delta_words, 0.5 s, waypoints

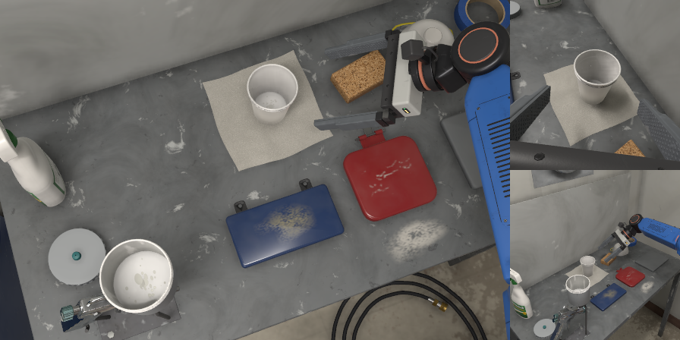R 158 957 459, -76 64 13, 17 0 99, 128. Camera 1094, 3 95 31, 100 -3 0

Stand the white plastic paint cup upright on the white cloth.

done
